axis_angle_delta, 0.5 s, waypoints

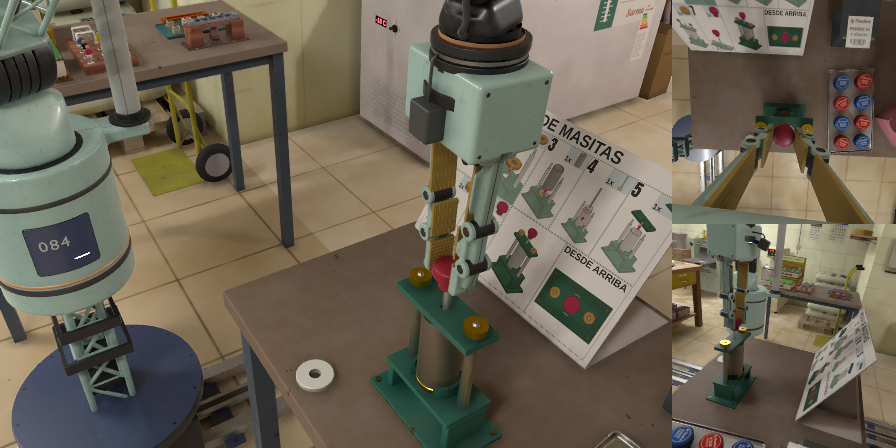R 860 367 261, 0 0 -100, 100 -9 0, 38. Camera 1270 -22 703, -71 41 -58, 51 86 -1

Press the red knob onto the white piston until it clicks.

position: 0.0 0.0 -0.1; rotation: 0.32 -0.95 0.01 0.1; gripper: 6.2
